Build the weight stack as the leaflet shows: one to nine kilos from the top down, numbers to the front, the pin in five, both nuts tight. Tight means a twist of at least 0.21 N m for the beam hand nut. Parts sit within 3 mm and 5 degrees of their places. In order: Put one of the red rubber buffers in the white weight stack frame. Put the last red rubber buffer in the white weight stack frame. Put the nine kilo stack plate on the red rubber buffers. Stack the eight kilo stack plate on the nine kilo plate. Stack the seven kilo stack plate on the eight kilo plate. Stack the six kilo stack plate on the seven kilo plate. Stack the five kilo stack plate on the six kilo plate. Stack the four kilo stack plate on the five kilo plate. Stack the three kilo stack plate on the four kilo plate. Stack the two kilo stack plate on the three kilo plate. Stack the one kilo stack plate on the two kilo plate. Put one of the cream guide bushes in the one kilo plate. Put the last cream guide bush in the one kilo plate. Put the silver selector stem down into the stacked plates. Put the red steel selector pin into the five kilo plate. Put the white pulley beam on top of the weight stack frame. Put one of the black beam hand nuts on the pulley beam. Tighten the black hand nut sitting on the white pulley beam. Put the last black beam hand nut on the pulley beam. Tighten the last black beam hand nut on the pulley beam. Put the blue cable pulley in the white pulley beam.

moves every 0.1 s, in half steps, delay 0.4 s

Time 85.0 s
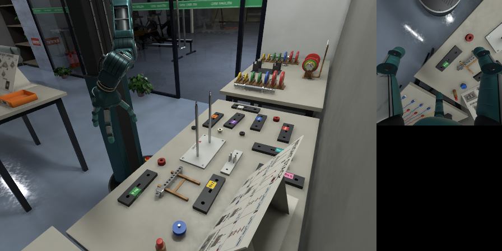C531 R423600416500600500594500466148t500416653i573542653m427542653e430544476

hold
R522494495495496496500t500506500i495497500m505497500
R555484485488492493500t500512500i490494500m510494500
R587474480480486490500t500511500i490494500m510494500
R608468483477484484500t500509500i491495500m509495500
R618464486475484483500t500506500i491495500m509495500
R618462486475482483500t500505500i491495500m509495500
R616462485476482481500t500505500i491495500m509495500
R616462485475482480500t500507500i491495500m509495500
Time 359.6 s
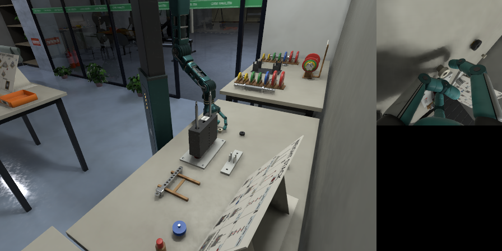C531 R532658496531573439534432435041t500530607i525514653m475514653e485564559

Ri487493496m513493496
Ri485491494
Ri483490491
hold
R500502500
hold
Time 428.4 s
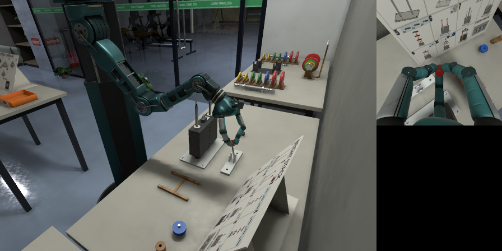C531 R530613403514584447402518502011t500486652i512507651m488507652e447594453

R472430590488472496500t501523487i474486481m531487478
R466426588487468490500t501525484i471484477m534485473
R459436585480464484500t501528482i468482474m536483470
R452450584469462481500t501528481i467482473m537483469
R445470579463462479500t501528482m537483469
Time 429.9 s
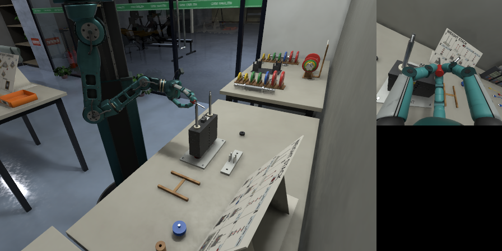C531 R494598460574521436436492424011t500487652i512507651m488507652e384607463

R473608527449488523500t501527482m537484469
R490602520457492525500t501527482m537484469
R503588510466494524500t501527482m537484469
R518558496479498517500t501527482m537484469
R530526485493500509500t501527482i467482472m537484469
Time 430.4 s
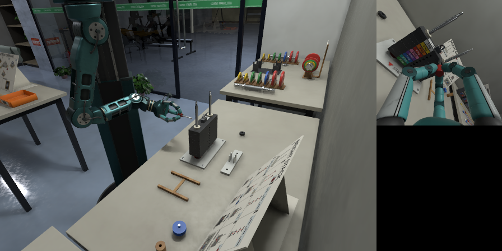C531 R480621471582501443454443432011t500487652i512507651m488507652e378601445

R524506486t501527482m537484469
R511500493t501527483i467482473m536484470
Rt501521488i473485481m531488478
R500498500t501519489i476487483m529489480
Rt501519489i475487483m529489480
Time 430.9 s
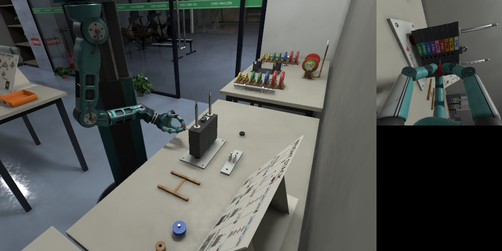C531 R484637471584501446466423446011t500487651i512507651m488507652e382604450

R505500494t501520489i475487483m529489480
R513500487500498497500t501520489i475487483m529490481
R516500487t501520489m529490481
R513500490t501520489m529490481
R513500493t501520489m529490481
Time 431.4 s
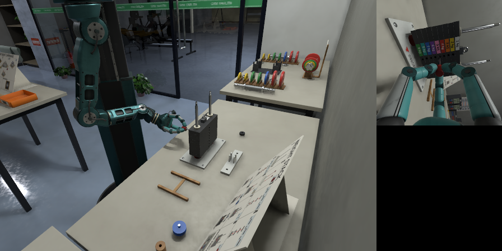C531 R484637470584501446466423446011t500486652i512507651m488507652e381604452

R515500491t501520489m529490481
R511500493t501520489m529490481
Rt501520489m529490481
Rt501520489m529490481
Rt501520489m529490481
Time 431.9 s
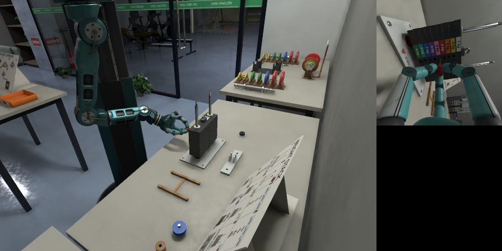C531 R488637467585500447466424445011t500486652i512507651m488507652e380604455

Rt501520489m529490481
R511500493t501520489m529490481
R528500484t501520489m529490481
R537500478t501520489m529490481
R536500477t501520489m529490481
R529500482t501520489i475486482m529490480
R521498486t501520489m529490480
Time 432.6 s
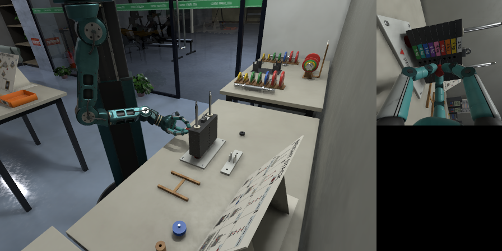C531 R490637466585500447466424445011t500486652i512507651m488507652e380605457

R513500490t501520489m529490480
R505500497t501520489m529490480
Rt501520489m529490480
Rt501520489m529490480
Rt501518490i477487484m525489483
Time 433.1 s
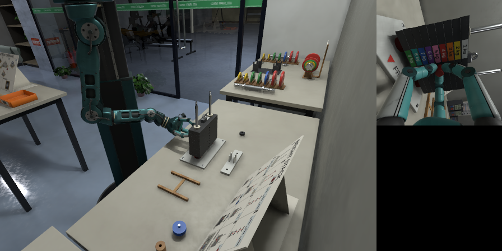C531 R499637461585500447466424445011t500486652i512507651m488507652e383606463

Rt501508496i489494494m513496494
Rt500499500i500500501m500500501
Rt500499500i501500500m499500500
Rt500499500i501501500m499501500
Rt500499500i501501499m499501499
Rt500497499i503502499m497502499
Rt500492500i507504500m493504500
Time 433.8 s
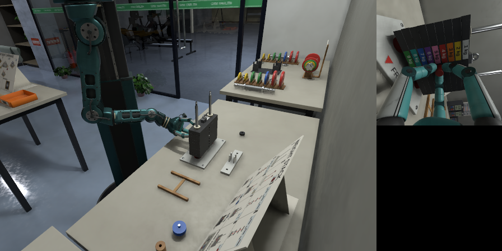C531 R499637460585500447466424445014t500484652i514508652m487508653e383606464

Ri506503501
hold
hold
hold
R471502518t500496500i504502500m497502500
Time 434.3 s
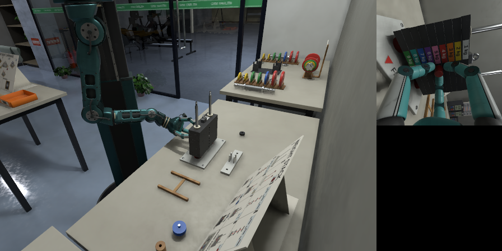C531 R499637460585500447466424445026t500479652i519511652m482510652e383606464

R446498539502502501500t500491500i508505500m492505500
R454482555509508502500t500486500i513507500m488507500
R482462568520516503500t500484500i515509500m485509500
R525452581535524510500t500487500i512507500m488507500
R562450589547528521500
R581452581552528528500
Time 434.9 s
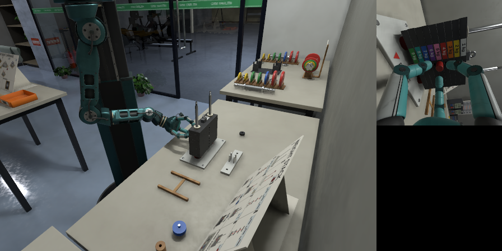C531 R493638464584501446466424445039t500472652i524514652m476514653e381605459

R583456563552528528500
R581460536552530528500
R578462511551532525500
R573464494553534524500
R568466485553534524500
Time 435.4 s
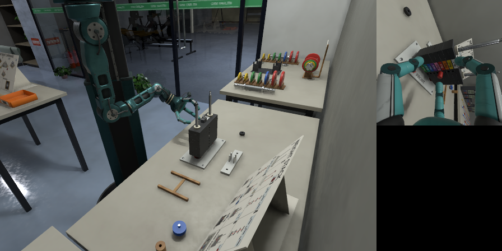C531 R501627485569532435462440430074t500454653i539523652m461523653e403609470

R562466480551534522500
R559468477551534520500
R557470479552536518500
R556468480552536518500
R554458486550532517500
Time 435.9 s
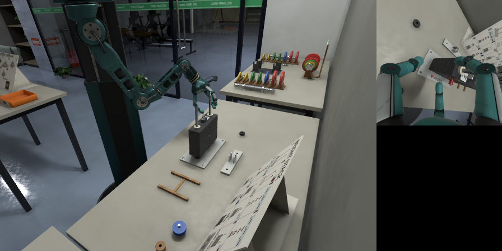C531 R521618488537576446449467420075t500454653i539523652m461523653e437600483

R547448491546526516500
R531442496536516513500
R516446500522508507500
R507468501510502503500
hold
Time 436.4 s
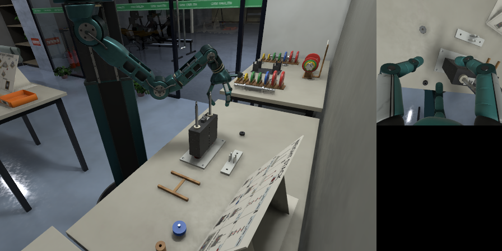C531 R536609484508598481428493431075t500454653i539523652m461523653e462585476

hold
hold
hold
B501500499
B509500490
